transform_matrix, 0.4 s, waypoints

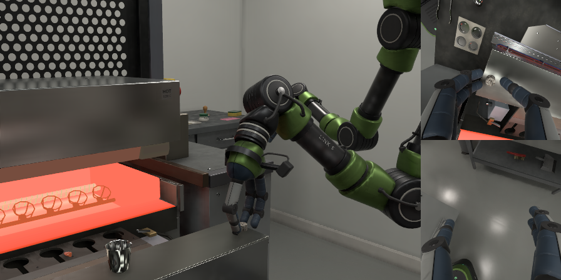R 463 -648 5, 51 -26 -82, -36 -93 8, 126, tips 0 -75 146, 12 74 147, -12 74 147. L 536 340 49, 4 -2 -100, 49 87 0, 29, tips 0 25 145, 12 -22 147, -12 -22 147. Camera 536 1137 356, 8 -98 -19, -100 -8 0
right matrix: 0.780 -0.359 0.512 0.463 -0.254 -0.930 -0.265 -0.648 0.572 0.076 -0.817 0.005; gripper: 0.126; thumb: 0.000 -0.075 0.146; index: 0.012 0.074 0.147; middle: -0.012 0.074 0.147
left matrix: -0.871 0.490 0.037 0.536 0.489 0.872 -0.017 0.340 -0.041 0.004 -0.999 0.049; gripper: 0.029; thumb: 0.000 0.025 0.145; index: 0.012 -0.022 0.147; middle: -0.012 -0.022 0.147

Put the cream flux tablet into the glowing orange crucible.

right matrix: 0.780 -0.359 0.513 0.463 -0.254 -0.930 -0.265 -0.648 0.572 0.076 -0.816 0.005
left matrix: -0.870 0.491 0.038 0.536 0.491 0.871 -0.019 0.340 -0.043 0.002 -0.999 0.047; gripper: 0.017; thumb: 0.000 0.019 0.146; index: 0.012 -0.014 0.147; middle: -0.012 -0.014 0.147
